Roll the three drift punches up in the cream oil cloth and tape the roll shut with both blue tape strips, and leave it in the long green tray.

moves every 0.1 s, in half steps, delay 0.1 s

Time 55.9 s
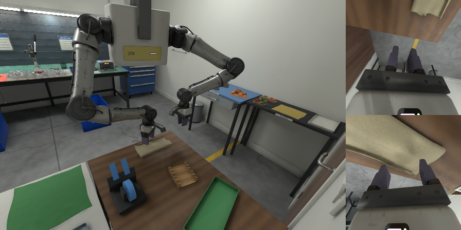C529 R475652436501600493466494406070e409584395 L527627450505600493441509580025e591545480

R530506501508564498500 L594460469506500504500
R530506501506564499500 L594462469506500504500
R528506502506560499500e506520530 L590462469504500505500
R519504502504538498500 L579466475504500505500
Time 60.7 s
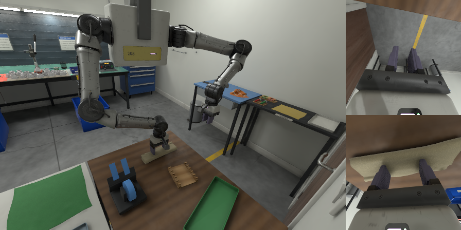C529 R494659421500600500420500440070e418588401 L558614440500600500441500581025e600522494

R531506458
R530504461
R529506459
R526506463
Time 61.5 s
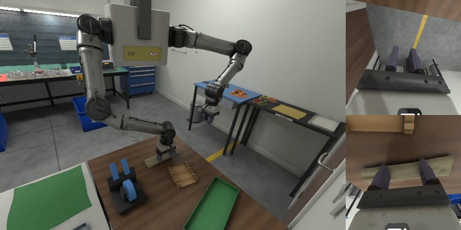C529 R502659409500600500420500440070e426585400 L558614440500600500441500581025e600522494

hold
hold
R500486500e499492489
R499464498
R496442495
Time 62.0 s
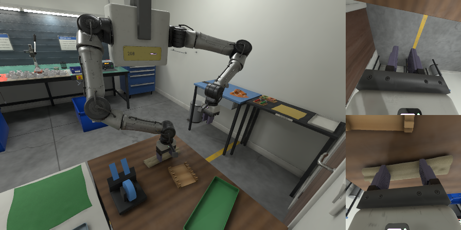C529 R502655409500600500420500440070e425584398 L558614440500600500441500581025e600522494

R488436493498496501500
R478444486487476502500
R466460481479456503500
R456470475473444504500e473464455
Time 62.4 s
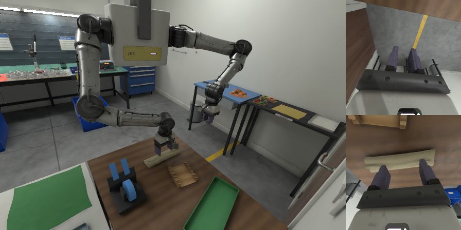C529 R499645407500600494428496431070e422581393 L558614440500600500441500581025e600522494

R450474471471440505500
R448476467471438505500
R447476470473440504500
R450476471472440502500
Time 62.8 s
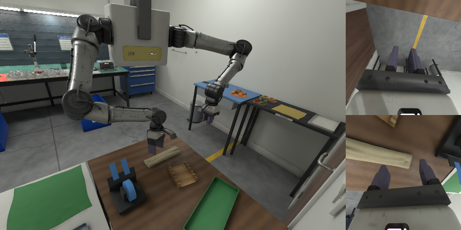C529 R487638400505596472470475408070e412571382 L558614440500600500441500581025e600522494

R450474471470440503500e459454462
R450474471471440505500e459450462
R452474470471440505500e455450467
R453476472470440503500e450452471
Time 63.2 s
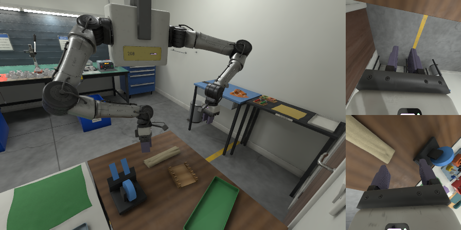C529 R477633395517590459507457410070e405564376 L558614440500600500441500581025e600522494

R454478474472440502500e448452476
R455480473473444504500e447452479
R454484469477450503500e446452484
R445490460486470503500
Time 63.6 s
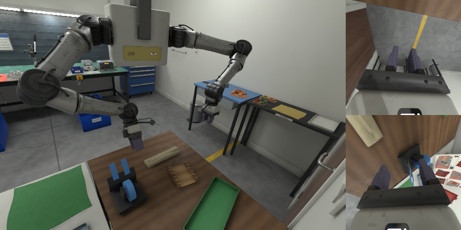C529 R467629389534581452543441432070e394553370 L558614440500600500441500581025e600522494

R436494451
R441498453500498500500
R454502460e434486515
R473504477e456500515
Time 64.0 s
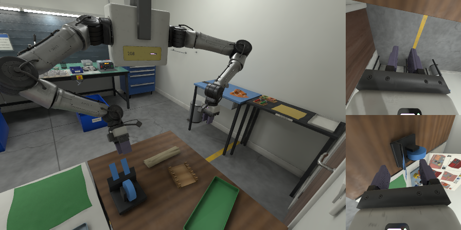C529 R455627379539579452550439439070e380545369 L558614440500600500441500581025e600522494

R490502494
hold
hold
hold
